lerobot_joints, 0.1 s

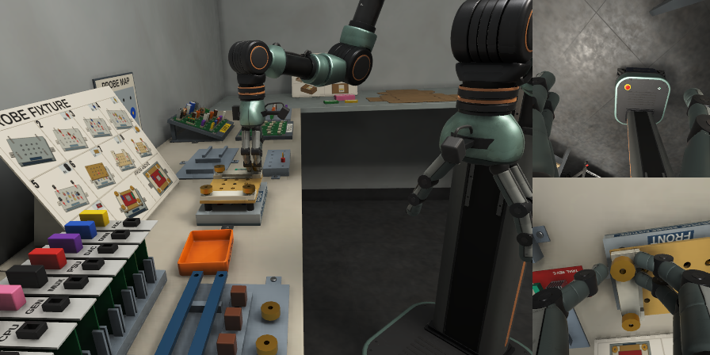R joints 10 11 92 11 -102 -42, 469 -305 85, 0 0 -100, 74 68 0, 26, tips 0 -22 146, 12 21 146, -12 21 147. L joints 13 -9 93 -10 -106 89, 484 183 114, 0 0 -100, 0 -100 0, 126, tips 0 75 145, 12 -74 147, -12 -74 147. Torso joints 880. Base. Camera 941 367 348, -56 -75 -35, -79 61 -5
{"right_j1.pos": 9.6, "right_j2.pos": 11.3, "right_j3.pos": 92.3, "right_j4.pos": 11.2, "right_j5.pos": -101.8, "right_j6.pos": -42.2, "right_grip.pos": 21, "right_thumb_x.pos": 0.0, "right_thumb_y.pos": -22.1, "right_thumb_z.pos": 145.5, "right_index_x.pos": 11.5, "right_index_y.pos": 21.0, "right_index_z.pos": 146.4, "right_middle_x.pos": -11.5, "right_middle_y.pos": 21.2, "right_middle_z.pos": 146.7, "left_j1.pos": 13.1, "left_j2.pos": -9.4, "left_j3.pos": 93.4, "left_j4.pos": -9.5, "left_j5.pos": -106.5, "left_j6.pos": 89.4, "left_grip.pos": 100, "left_thumb_x.pos": 0.0, "left_thumb_y.pos": 75.2, "left_thumb_z.pos": 145.4, "left_index_x.pos": 11.5, "left_index_y.pos": -74.1, "left_index_z.pos": 146.5, "left_middle_x.pos": -11.5, "left_middle_y.pos": -74.1, "left_middle_z.pos": 146.5, "t1.pos": 880.1, "forward.pos": 0.0, "left.pos": 0.0, "turn_left.pos": 0.0}

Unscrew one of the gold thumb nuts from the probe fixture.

{"right_j1.pos": 9.3, "right_j2.pos": 11.4, "right_j3.pos": 92.7, "right_j4.pos": 11.7, "right_j5.pos": -101.6, "right_j6.pos": -13.0, "right_grip.pos": 21, "right_thumb_x.pos": 0.0, "right_thumb_y.pos": -22.4, "right_thumb_z.pos": 145.6, "right_index_x.pos": 11.5, "right_index_y.pos": 21.1, "right_index_z.pos": 146.3, "right_middle_x.pos": -11.5, "right_middle_y.pos": 21.0, "right_middle_z.pos": 146.6, "left_j1.pos": 13.1, "left_j2.pos": -9.4, "left_j3.pos": 93.4, "left_j4.pos": -9.6, "left_j5.pos": -106.5, "left_j6.pos": 89.4, "left_grip.pos": 100, "left_thumb_x.pos": 0.0, "left_thumb_y.pos": 75.2, "left_thumb_z.pos": 145.4, "left_index_x.pos": 11.5, "left_index_y.pos": -74.1, "left_index_z.pos": 146.5, "left_middle_x.pos": -11.5, "left_middle_y.pos": -74.1, "left_middle_z.pos": 146.5, "t1.pos": 880.1, "forward.pos": 0.0, "left.pos": -0.1, "turn_left.pos": 0.0}
